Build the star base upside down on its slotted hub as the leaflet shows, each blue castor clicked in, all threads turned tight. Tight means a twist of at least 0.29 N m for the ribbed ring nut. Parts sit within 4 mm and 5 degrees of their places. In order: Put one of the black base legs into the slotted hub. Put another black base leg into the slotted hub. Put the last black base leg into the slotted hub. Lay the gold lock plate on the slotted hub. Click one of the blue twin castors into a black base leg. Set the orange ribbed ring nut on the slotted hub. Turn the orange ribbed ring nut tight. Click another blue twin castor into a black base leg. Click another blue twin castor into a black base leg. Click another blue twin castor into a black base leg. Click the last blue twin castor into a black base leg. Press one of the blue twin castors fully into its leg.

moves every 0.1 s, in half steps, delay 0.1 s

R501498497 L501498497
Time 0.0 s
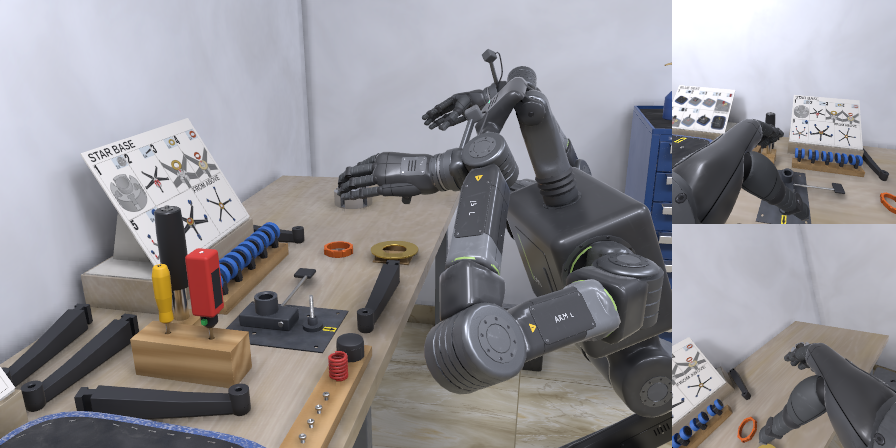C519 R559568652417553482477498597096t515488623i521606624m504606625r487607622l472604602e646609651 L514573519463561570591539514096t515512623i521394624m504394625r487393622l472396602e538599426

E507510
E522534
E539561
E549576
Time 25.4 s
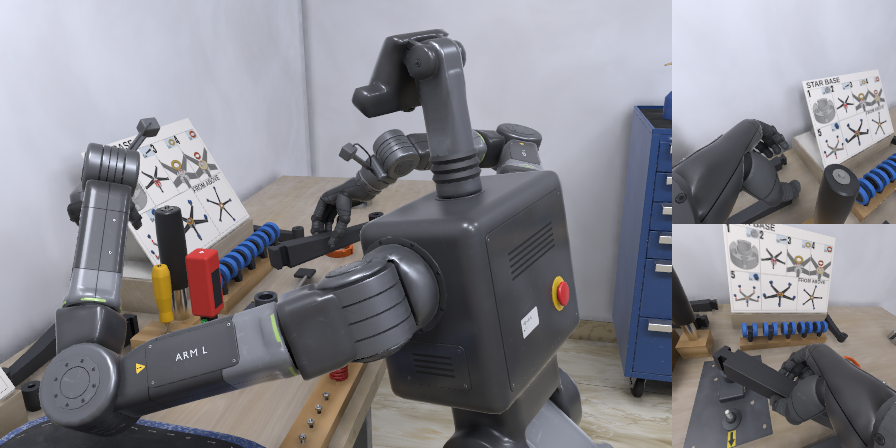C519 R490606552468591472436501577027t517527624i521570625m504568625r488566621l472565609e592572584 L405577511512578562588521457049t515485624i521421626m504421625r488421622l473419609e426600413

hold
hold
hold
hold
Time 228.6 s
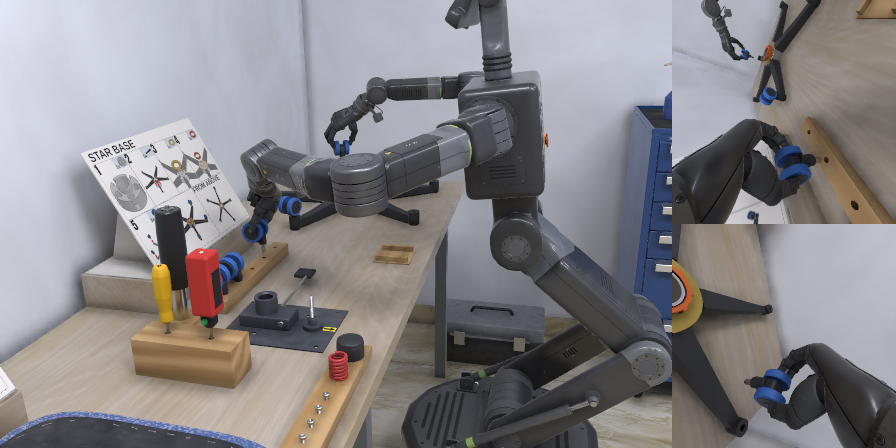C519 R500605788490586550402500480041t516518624i524574625m506574625r490543556l478541551e605561761 L448616611457589514470500405041t515481624i523426625m506425625r490459557l478459551e507571523

R524490589501522502500 L502470499
R523494583503520501500 L502478499
R518504570503518501500 L501486497
R513518552502514499500
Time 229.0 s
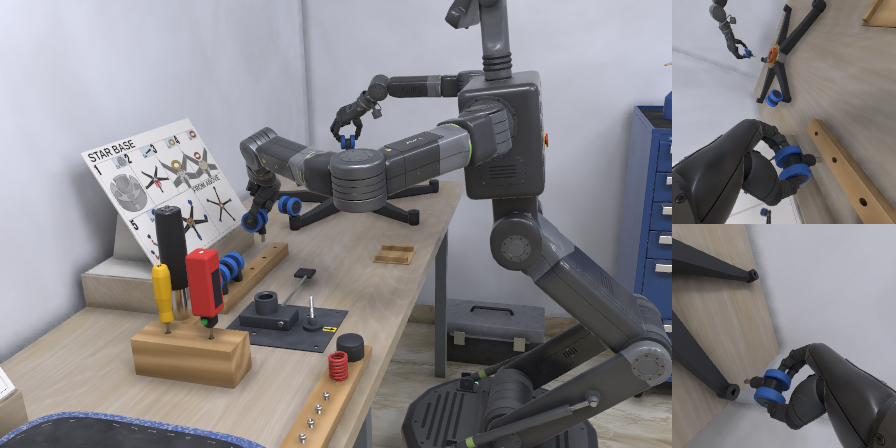C519 R505605806497585552400499495041t516518624i524574625m506574625r490543556l478541551e605560761 L448610611457589513469500405041t515481624i523426625m506425625r490458556l478459551e507569523

R509530527
R505536509
R502532499
R501520497
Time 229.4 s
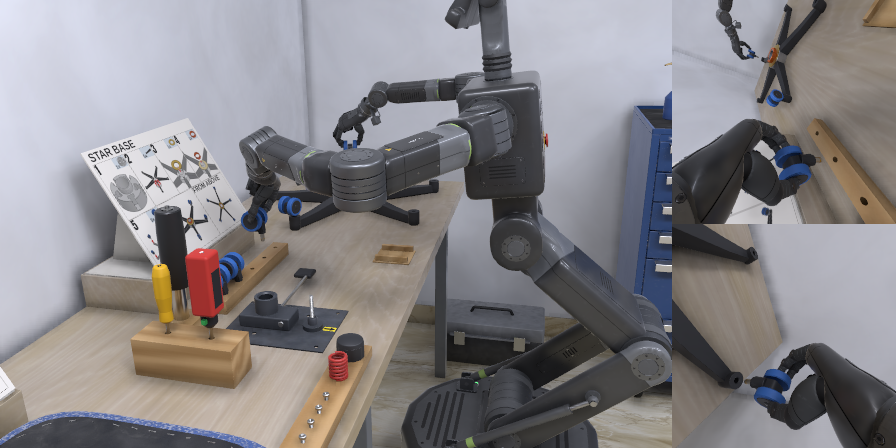C519 R507612812500585552400500500041t516518624i524574625m506574625r490543556l478541551e603561760 L448610611457589513469500405041t515481624i523426625m506425625r490458556l478459551e507569523

R503508496
hold
hold
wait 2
R501498497
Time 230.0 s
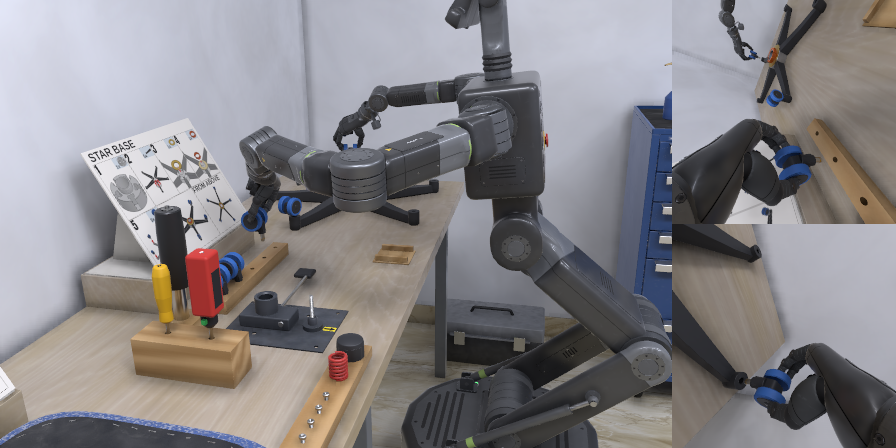C519 R507614812500585552400500500041t516518624i524574625m506574625r490543556l478541551e603562760 L448610611457589513469500405041t515481624i523426625m506425625r490458556l478459551e507569523

R499504498
R499508498t502538487
R499508498
R501508497
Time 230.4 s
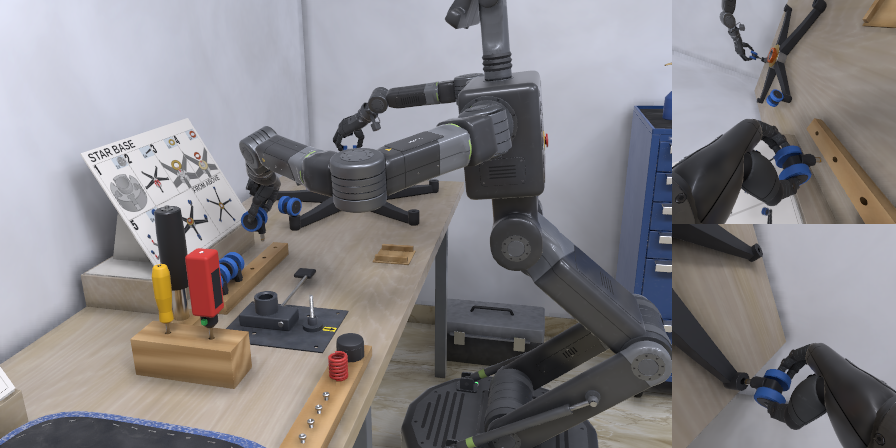C519 R506616812500585552400500500041t516518624i524574625m506574625r490543556l478541551e602563760 L448610611457589513470500405041t515481624i523426625m506425625r490458556l478459551e507569523

R501508497
R501508497
R501508497
R501508497
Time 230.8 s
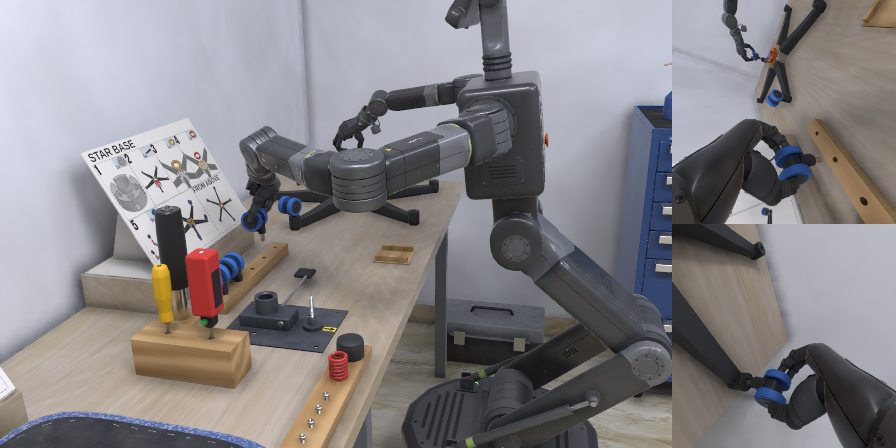C519 R506618812500585552400500500041t516518624i524574625m506574625r490543556l478541551e602563760 L448610611457589513469500405041t515481624i523426625m506425625r490458556l478459551e507569523

R502508499
R502508499
R501508497
R501508497
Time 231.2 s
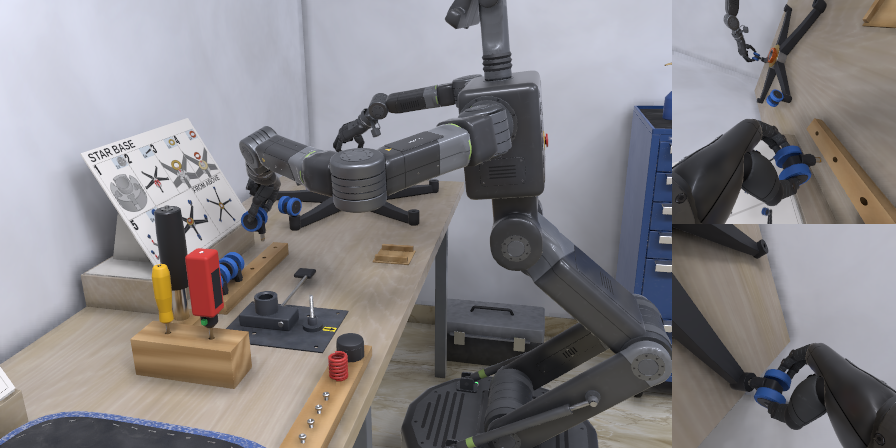C519 R506621812500585552400500500041t516518624i524574625m506574625r490543556l478541551e602564760 L448610611457589513469500405041t515481624i523426625m506425625r490458556l478459551e507569523

R501508497
R502508499
R504512498
R504516498
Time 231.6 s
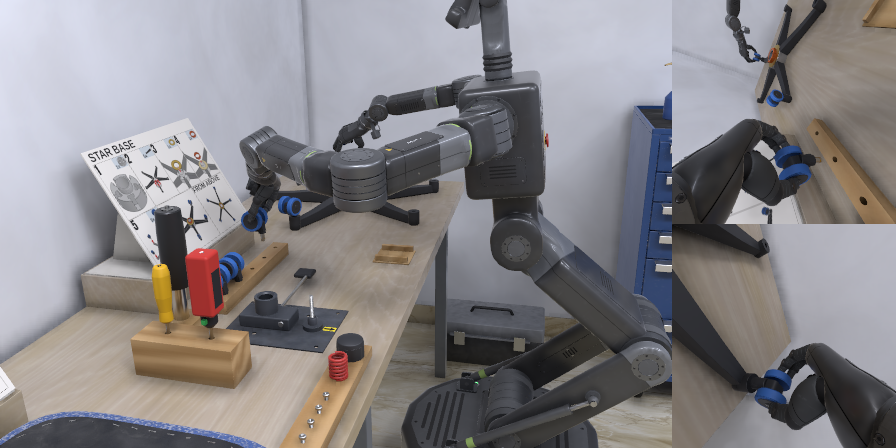C519 R506622812499585552400499500040t515518624i524574625m505574625r490543556l478541551e601564760 L448610611457589514470500405041t515481624i523426625m506425625r490458556l478459551e507569523

R502520499
R503524501
R504528500t507538487
R504530500
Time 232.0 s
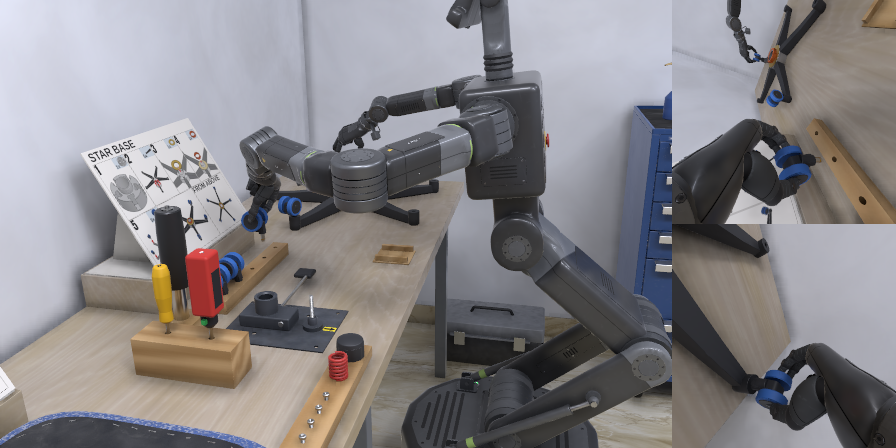C519 R506623812499585553400498500040t512518624i524573625m505574625r490543556l478541551e601565760 L448610611457589514469500405041t515481624i523426625m506425625r490458556l478459551e507569523

R499500503500500500500t506538487i498481495
hold
L499498503
hold
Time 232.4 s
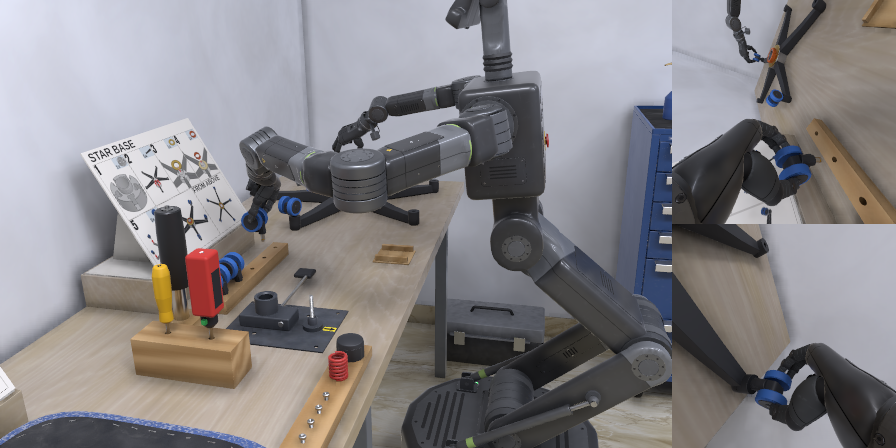C519 R505622812498585553400498500040t513517624i524572625m506573624r490543556l478541551e601565760 L448610611457589514469500405041t515481624i523426625m506425625r490458556l478459551e507569523

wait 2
R503500501
R505498502
R505498502500502500500
R507498501
R510500502500504500500
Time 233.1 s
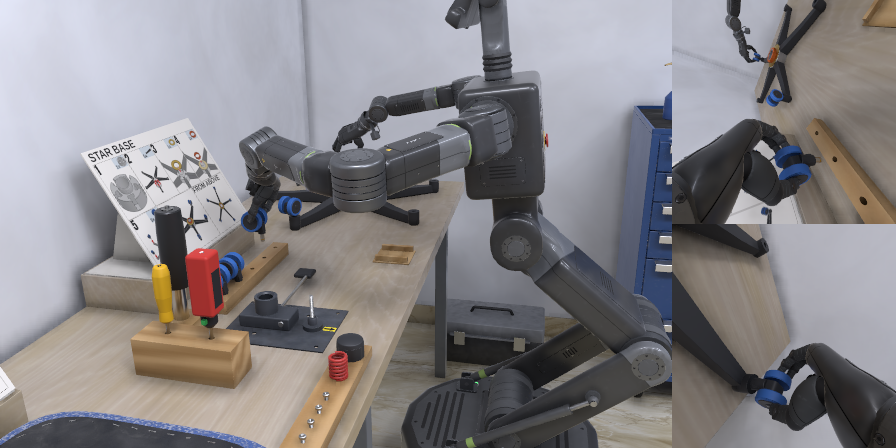C519 R505622812499585553400498500040t513517624i524573625m506574624r490543556l478541551e601565760 L448610611457589514470500405041t515481624i523426625m506425625r490458556l478459551e507569523

R509502500
hold
R503502501
hold
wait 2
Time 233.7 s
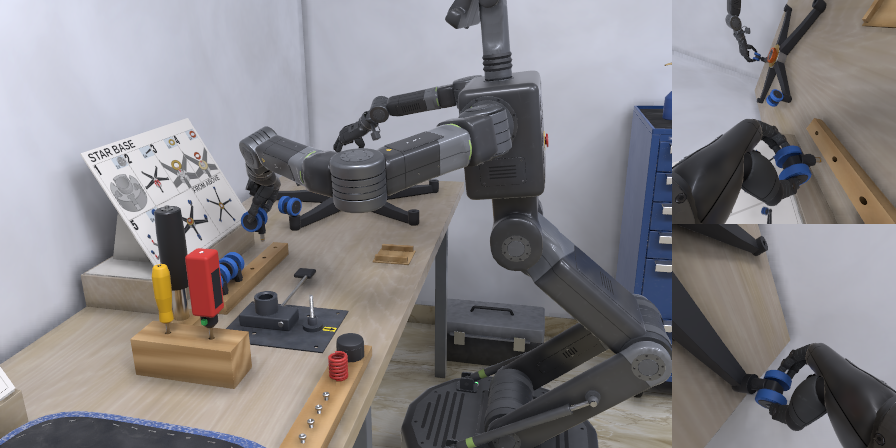C519 R506622812499585553400498501040t513518624i524573625m506574624r490543556l478541551e602565760 L448610611457589514470500405041t515481624i523426625m506425625r490458556l478459551e507569523

R502498499500500500500
hold
hold
hold
R502496499
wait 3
R502500499t502528493i498487497m500487496 L523490501500498500500
R503502501t500508499i499496499m500496499 L550482506500496500500
Rt500499500i500501500m500501500 L572474508500496500500
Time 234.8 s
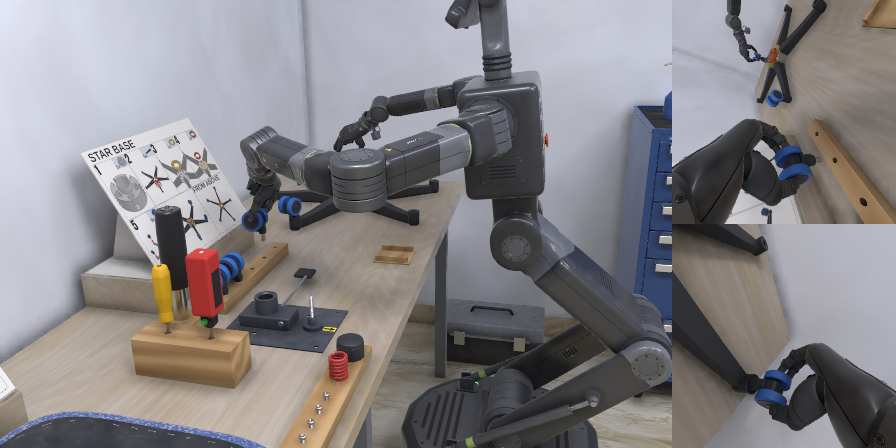C519 R506622812499585553400498502041t513517624i524573625m506574625r490543556l478541551e602565760 L450610611457590513470500405041t515481624i523426625m506425625r490458556l478459551e507569522

R503498501t500499500i500501500m500501500 L582472510500494500500
R503478501t500499500i500502500m500502500 L582470511500494500500
R501454497t500498500i500502500m500502500 L578472512500494500500
R494434480500496500500t501494499i500506500m500506500r500499502l500499501 L567476508t502463488m500519494r500499499
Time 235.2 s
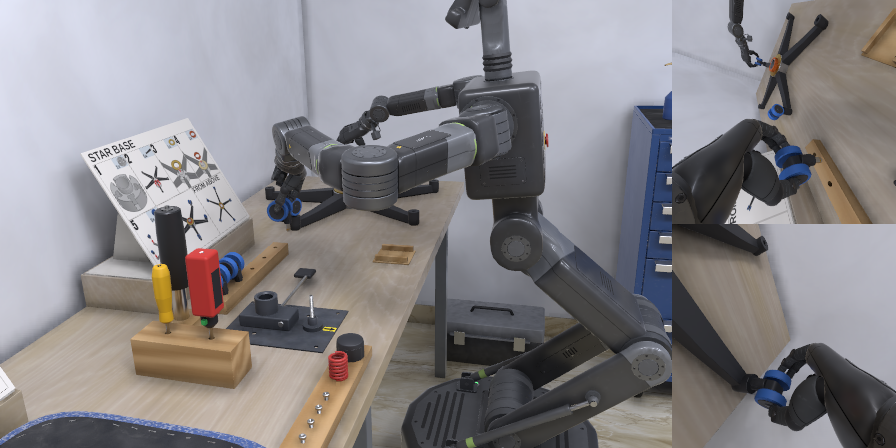C519 R507621812500585553400499502045t513515624i524575625m506576625r490543556l478541551e602565760 L465604613457589511474500403041t515481624i523426625m506425625r490458556l478459551e512566516

R488434459500492500500t501493500i500508500m500507500r500498503l500499503 L555482506502496499500
R476454431500486500500t501496500i500506500r500498507l501498506 L540484504
R468478408499480498500r500500505 L530488501
R462492396497478499500t501501500r500499503l501500502 L515494499e502490499
